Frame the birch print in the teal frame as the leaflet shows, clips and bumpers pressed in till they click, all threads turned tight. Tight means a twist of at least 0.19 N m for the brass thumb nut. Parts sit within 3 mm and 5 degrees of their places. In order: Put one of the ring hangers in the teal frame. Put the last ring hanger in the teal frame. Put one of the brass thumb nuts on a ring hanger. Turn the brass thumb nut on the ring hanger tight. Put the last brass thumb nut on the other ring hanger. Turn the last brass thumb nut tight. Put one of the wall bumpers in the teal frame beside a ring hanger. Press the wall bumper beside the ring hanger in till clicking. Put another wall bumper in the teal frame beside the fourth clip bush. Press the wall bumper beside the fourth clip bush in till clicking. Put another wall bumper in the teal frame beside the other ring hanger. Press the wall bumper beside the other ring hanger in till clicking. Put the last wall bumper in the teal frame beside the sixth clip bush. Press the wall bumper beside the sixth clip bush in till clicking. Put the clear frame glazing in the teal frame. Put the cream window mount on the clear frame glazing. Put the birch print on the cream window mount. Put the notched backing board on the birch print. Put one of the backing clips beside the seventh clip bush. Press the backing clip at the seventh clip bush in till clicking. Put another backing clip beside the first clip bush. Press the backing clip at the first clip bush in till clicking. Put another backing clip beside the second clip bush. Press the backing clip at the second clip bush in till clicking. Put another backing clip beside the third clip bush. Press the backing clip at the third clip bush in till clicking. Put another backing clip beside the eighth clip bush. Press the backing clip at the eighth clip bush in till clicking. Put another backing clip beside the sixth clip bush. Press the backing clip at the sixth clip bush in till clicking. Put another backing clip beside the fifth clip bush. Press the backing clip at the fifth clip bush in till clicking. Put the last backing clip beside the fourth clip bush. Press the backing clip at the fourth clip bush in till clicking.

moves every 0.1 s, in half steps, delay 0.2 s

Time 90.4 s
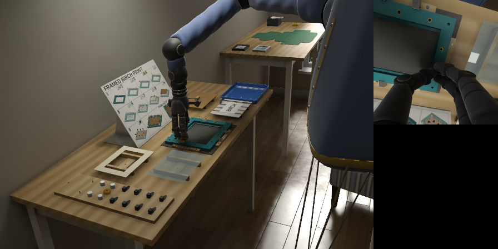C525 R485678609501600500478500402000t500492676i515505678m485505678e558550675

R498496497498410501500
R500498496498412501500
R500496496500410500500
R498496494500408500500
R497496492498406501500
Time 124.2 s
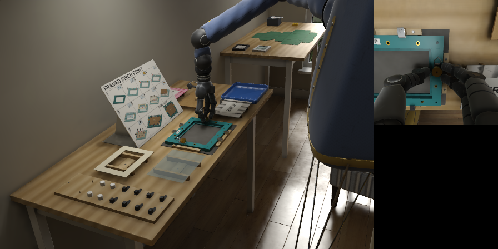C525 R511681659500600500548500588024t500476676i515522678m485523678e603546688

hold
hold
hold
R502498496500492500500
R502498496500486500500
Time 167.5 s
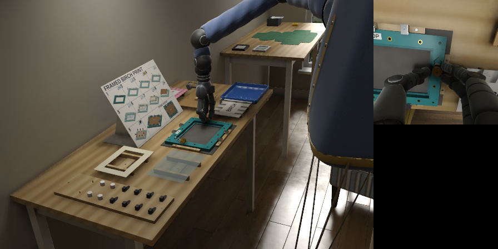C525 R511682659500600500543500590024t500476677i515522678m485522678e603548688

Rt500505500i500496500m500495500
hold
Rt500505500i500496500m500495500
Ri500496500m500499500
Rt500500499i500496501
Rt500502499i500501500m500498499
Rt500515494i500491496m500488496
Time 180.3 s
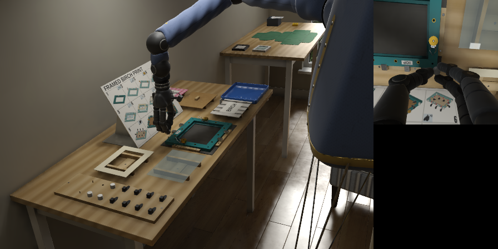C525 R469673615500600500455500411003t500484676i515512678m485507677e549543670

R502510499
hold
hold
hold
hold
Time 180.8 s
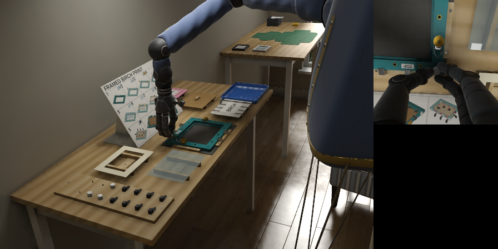C525 R470679616500600500455500411003t500484676i515512678m485507677e551547670

R501500497
R501502494
R501502494
R500500496
R501500497
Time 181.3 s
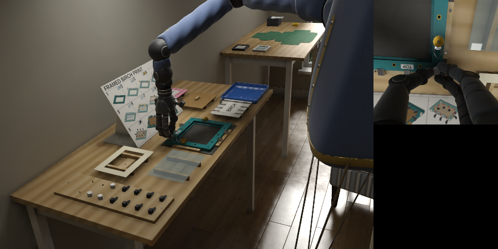C525 R470680616500600500455500411003t500484676i515512678m485507677e550547670

R501500497
hold
R502498496
hold
R503498498
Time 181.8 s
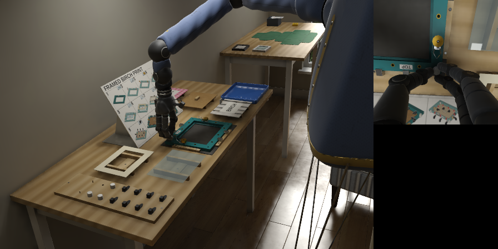C525 R469680616500600500455500411003t500484676i515512678m485507677e550548670

hold
R502498499
R499500498
hold
R501500497
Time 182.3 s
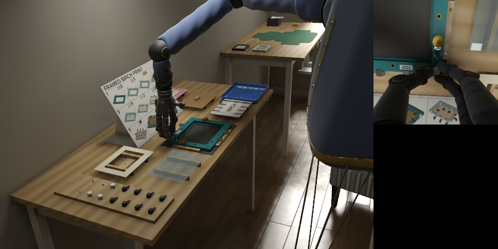C525 R470681616500600500455500411003t500484676i515512678m485507677e550548670

R502500496t500505498m500501500
R502502496t500504498i500493497
R501504497
R501502497i500494498
Ri500494498
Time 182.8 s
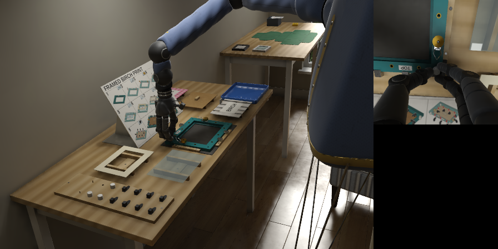C525 R470682616500600500455500411003t500484676i515512678m485508677e550548670

Rt500506498
Rt500507498i500493498m500499500
Rt500508497i500492497
Rt500504499i500496499
Rt500499500i500500499m500501500
Rt500498500i500502500m500502500
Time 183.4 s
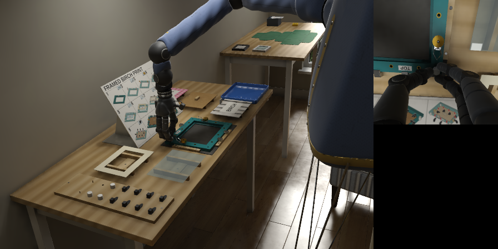C525 R469682616500600500455500411003t500484676i515511678m485508677e550549670

Rt500497500i500503500m500504500
Rt500496499i500504500m500505500
Rt500494500i500508500m500511500
Rt500494501m500509501
Rt500494501m500507501
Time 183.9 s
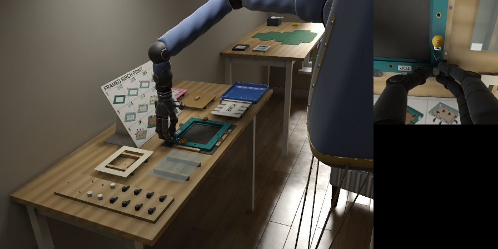C525 R469682616500600500455500411011t500480675i515515677m485512677e550549670

R502492499t500495501i500502501
R502486499t500495501
R502476496t500501500m500501500
R500470493t500504500
R495472484t500505500
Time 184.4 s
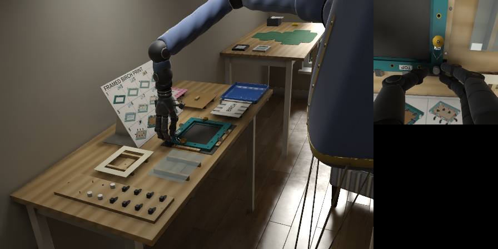C525 R469681616500600500455500411026t500472677i515521678m485520678e550548670

R487484468
R485498467
R493506481
R500506496
R502506499e497500499
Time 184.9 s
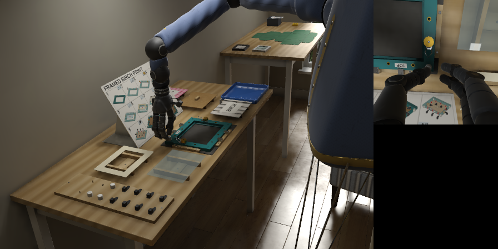C525 R467677610500600500455500411021t500477677i515521678m485520678e547547668

R503506498
R502510496
R502514496
R502518496t500499501
R503520498
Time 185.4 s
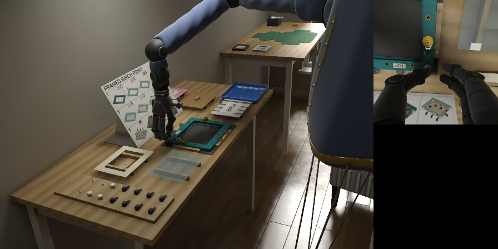C525 R467678611500600501455501411020t500478676i515521678m485520678e546547667

hold
hold
R502502496t500495503i500503500m500504501
R500486493t500494503
R489464479t500494502m500503500
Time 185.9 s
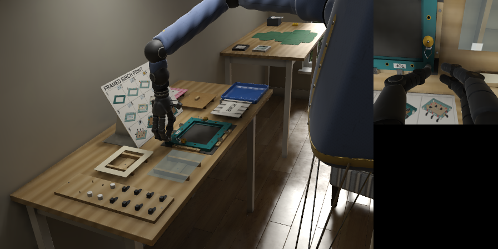C525 R467679611501600502455502411020t500478675i515521678m485520678e545547667

R475446457t500497500
R455456427t500501499e443480460
R437482403e414492437
R425496391
R424500390
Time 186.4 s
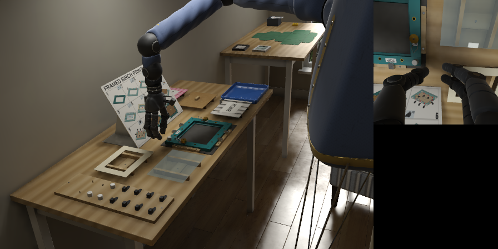C525 R459670599500600500455500411028t500473677i515524678m485524678e539543663

R427500390e413516413
R428496392e416508411
R428494392e422510405
R426494389e424510401
R427502390e428516396
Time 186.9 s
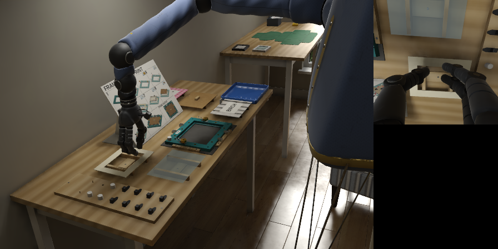C525 R438670570501600500455500411027t500474677i515524678m485524678e514545640

R422494391
R427502390
R428506392
R431520397
R439534409e458536384
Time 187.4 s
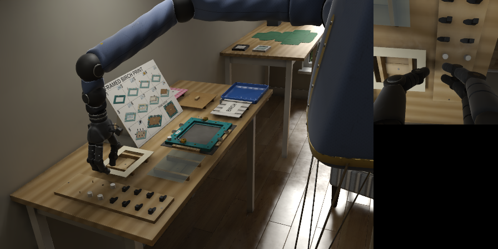C525 R417671540501600500455501411027t500474677i515524678m485524678e494548610

R459534436e472528413
R478520466
R493508490
hold
hold
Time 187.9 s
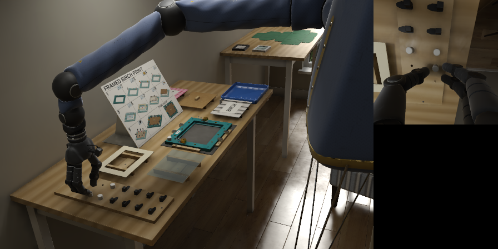C525 R404678522501600500455501411027t500474677i515524678m485524678e485554585

hold
R501508497
R502516499
R503518501
R502516499
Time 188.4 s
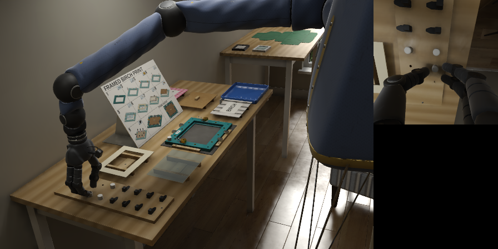C525 R404680522500600500455500411027t500474677i515524678m485524678e485555585

R503512498
R503506498
hold
hold
R501500497t500506500i500494500m500496501
Rm500496500
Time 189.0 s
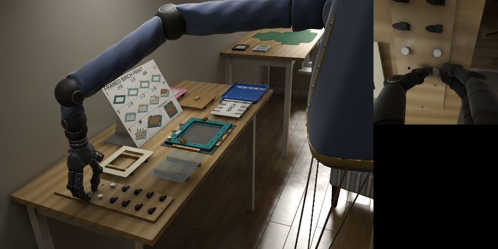C525 R404683523500600500455500411027t500475677i515524678m485524678e485558584

Ri500494500m500495500
Rt500506500i500494500m500494500
Rt500506500i500494500m500495500
Rt500506500i500494500m500495500
Rt500506500i500494500m500494500
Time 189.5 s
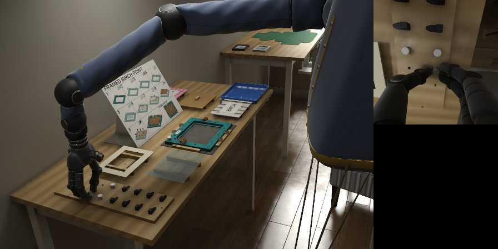C525 R404683523500600500455500411013t500481677i515516679m485518678e485558584

Rt500501499i500499499m500495500
Rm500494500
Rm500494500
Rt500505499i500495499m500499499
Rt500509497i500493498m500497498
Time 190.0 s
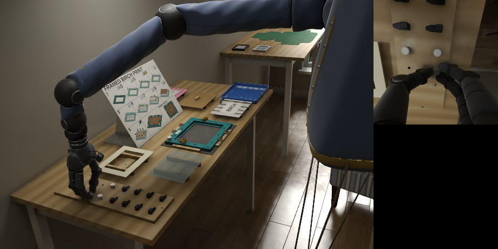C525 R404683523500600500455500411007t500483677i515514678m485510678e485558584

Rt500512496i500491497m500496497
Rm500495497
Rm500496498
R502498496i500491497
R502496496
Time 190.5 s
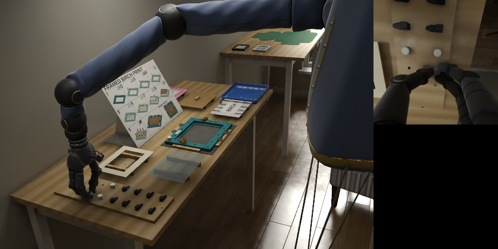C525 R404683523500600500455500411003t500485676i515513678m485508677e485558584

R502490496
R502482496
R501474497
R508458502
R518438510i500489496m500498500e502444518
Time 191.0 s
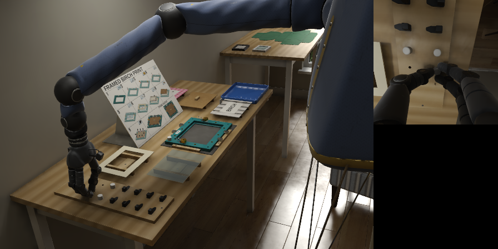C525 R404681523500600500455500411002t500486676i515513679m485508677e485557585

R541438526e511430543
R570458545e526452576
R593482563
R601492571
R605498570
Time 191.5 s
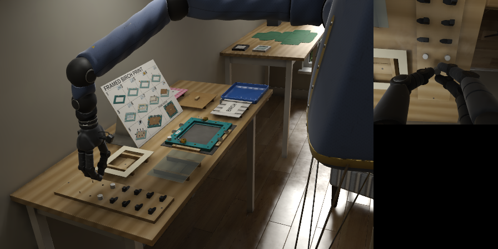C525 R416669530499600500455500411002t500486676i515513679m485508677e489544597

R608500571e553494597
R606498572
R605496570
R607498569
R606500572e569498584
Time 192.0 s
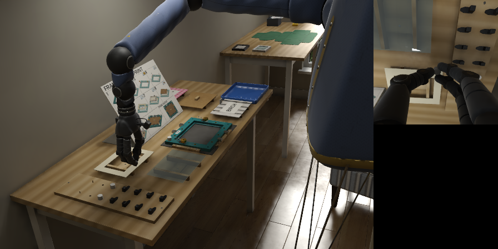C525 R444668550499600500455499411002t500486676i515513679m485508677e504541626

R606500572e573492584
R605498570
R607498569
R607500569
R604496569t500508497i500488495m500499499e593498571
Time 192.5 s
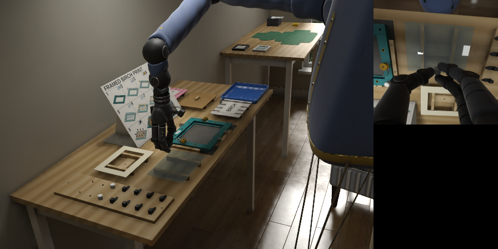C525 R473669570499600500455499411002t500486676i515513679m485508677e524539650

R604498569
R600500566
R596508564
R576526551
R547540529t500506498i500491496m500500501
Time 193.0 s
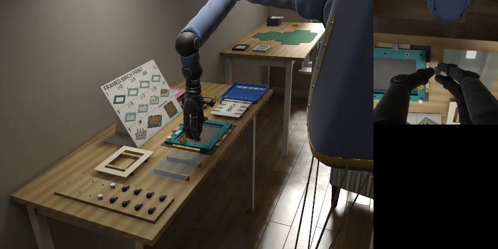C525 R501669589499600500455499411002t500486676i515513678m485508677e551540670

R522540512
R507528503
R502512499
hold
R503498498
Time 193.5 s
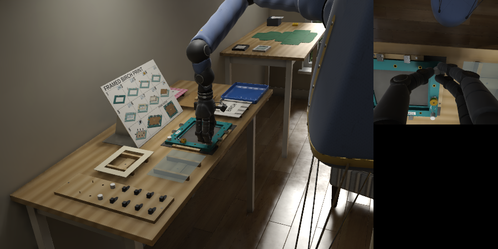C525 R510678596500600500455500411003t500485677i515513678m485509678e563546677

hold
hold
R499498498
R499502498
R499504498
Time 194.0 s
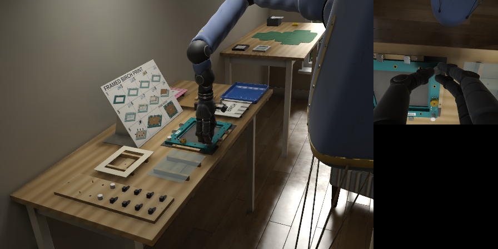C525 R510679596500600500455500411003t500485677i515513678m485509678e563547677

R501504497
R501502497
R501500497
R501500497
hold
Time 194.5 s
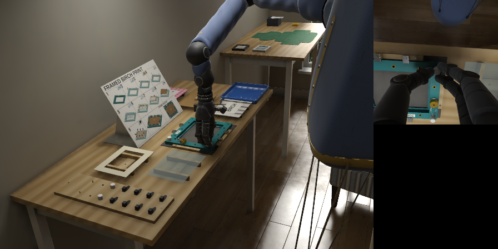C525 R510680596500600500455500411003t500485677i515513678m485509678e562548676

R502498496
R505498497
R503498498
R502498499
R500500500
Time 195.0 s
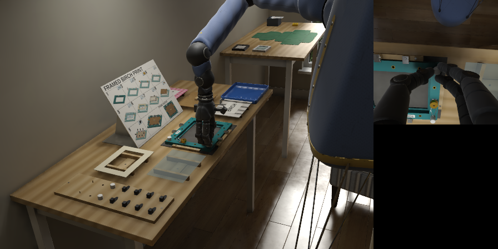C525 R510681596500600500455500411003t500485677i515512678m485509678e562548677

R501500497
R500500496
R501500497
R502502496
R502504496
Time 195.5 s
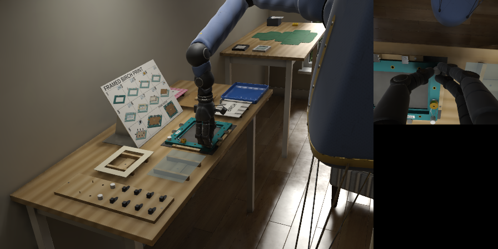C525 R510681596500600500455500411003t500485677i515512678m485509678e562548676

hold
hold
Rt500506498i500493498
Rt500502499i500498499
Rt500499500i500501500m500501500
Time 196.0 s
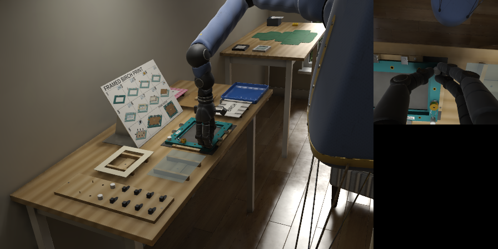C525 R510682596500600500455500411003t500485677i515512678m485509678e562549676

Rt500498500i500502500m500503500
Rt500497500i500503500m500504500
Rt500496500i500504500m500506501
Rt500492500i500508500m500513501
Rt500492500i500506500m500510500
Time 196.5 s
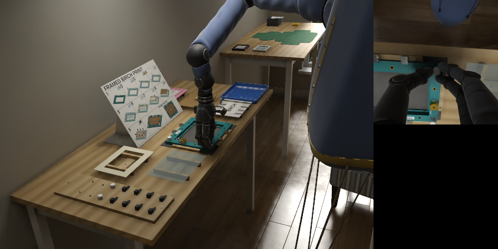C525 R510682596500600500455500411008t500483677i515515678m485511678e562549676

Rt500493500m500506500
Rt500495500i500501500
Rt500497500
R501490497t500499500
R501480497
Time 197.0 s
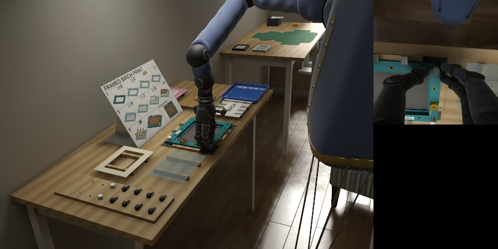C525 R510682596500600500455500411025t500474676i515521678m485521678e562549676

R500472496t500504500
R499472491
R494482476t500504500
R488492463
R489500472
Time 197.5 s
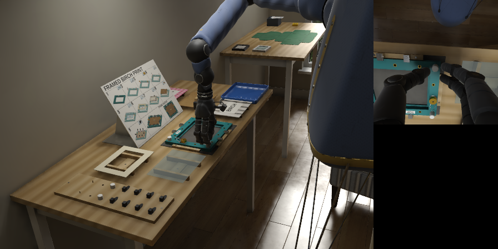C525 R509677595500600500455500411022t500476677i515521678m485521678e562547677

R495506489
R502508499
R504506500
R503506498
R501512497
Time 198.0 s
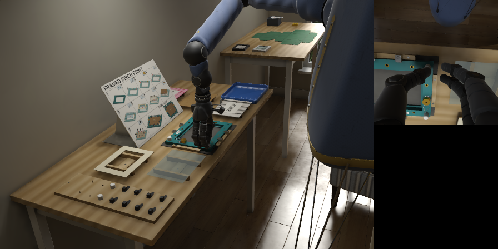C525 R507678590500600500455500411020t500478676i515521678m485521678e557548674

R500514496t500498501
R501516494
R502516496t500498502
hold
R502516496
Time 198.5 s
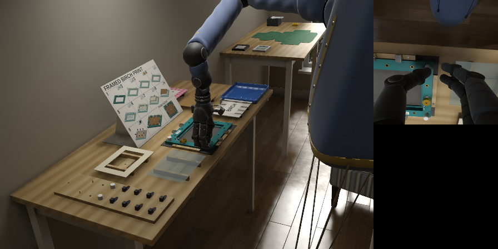C525 R507679590500600502455502411020t500478675i515521678m485521678e555548673

Rt500497503
R502514496t500493503i500503500m500503500
R502504496
R498488494t500492503
R486466485t500492503
R468448473t500497501e481468489
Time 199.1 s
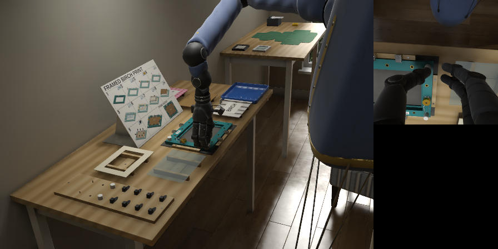C525 R507678590501600501455502411024t500477676i515523678m485523678e555548673

R439458454t500502499e441474464
R412480438t500503498e417488449
R398496428e404496436
R396498427
R398498428t500501500
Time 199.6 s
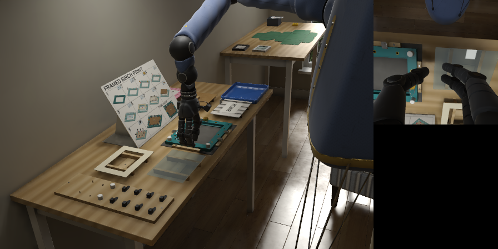C525 R491671579500600500455500411028t500473677i515524678m485524678e543543666

R398498428
R398496428e422502424
R397498426
R394498425
R396498427
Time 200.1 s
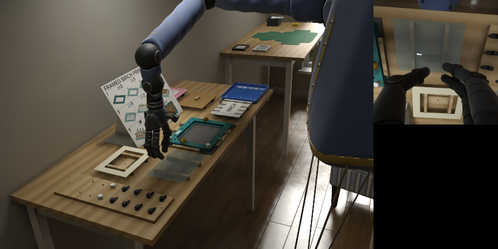C525 R462671560501600500455500411027t500475677i515524678m485524678e518543645

R397500429e437508410
R398504428e439508406
R403518432
R416530440
R445532459
